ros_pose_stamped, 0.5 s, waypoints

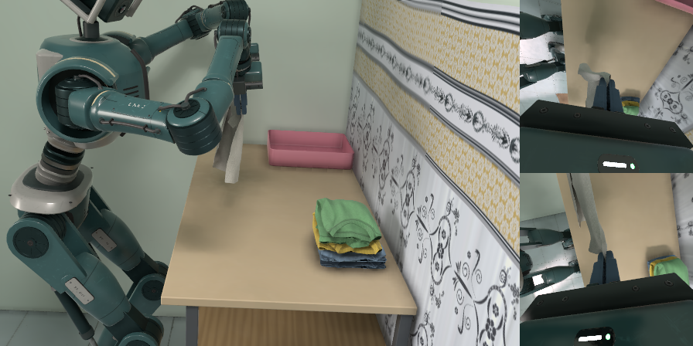R 396 -70 294, 13 41 -90, 99 -5 12, 2. L 403 143 296, 13 -11 -98, 99 -6 14, 2. Base. Camera 341 -1385 646, 8 93 -37, 100 -6 6
right_pose: {position: {x: 0.3955, y: -0.0696, z: 0.2942}, orientation: {x: -0.696, y: -0.683, z: -0.195, w: 0.103}}
right_gripper: {position: 0.0021}
left_pose: {position: {x: 0.4035, y: 0.1435, z: 0.2955}, orientation: {x: 0.727, y: 0.681, z: 0.011, w: 0.087}}
left_gripper: {position: 0.0024}
base: {forward: 0.0000, left: 0.0000, turn_left: 0.000}

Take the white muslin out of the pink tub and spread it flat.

right_pose: {position: {x: 0.4082, y: -0.0644, z: 0.2411}, orientation: {x: -0.700, y: -0.685, z: -0.177, w: 0.102}}
right_gripper: {position: 0.0010}
left_pose: {position: {x: 0.4160, y: 0.1483, z: 0.2426}, orientation: {x: 0.725, y: 0.686, z: 0.008, w: 0.049}}
left_gripper: {position: 0.0043}
base: {forward: 0.0000, left: -0.0001, turn_left: 0.000}
